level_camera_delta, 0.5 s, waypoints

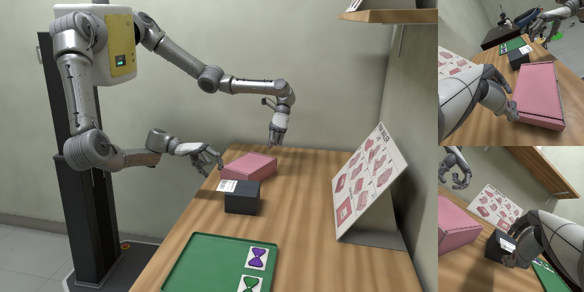R -28 519 1152, 57 80 -19, 75 -60 -29, 51, tips 13 18 134, 25 85 135, 6 84 135, -11 44 72. L 207 509 1360, -24 97 -3, 10 5 99, 10, tips 17 -32 122, 18 -69 123, 7 -47 80, -11 -44 71. Base. Camera 1430, 0 35 94, 100 1 0

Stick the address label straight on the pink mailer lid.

R486514449495489489486t501507501i500492500m500491500r500500500 L499500500500500500499t500500500i500500500m500500500r500500500 B500500500
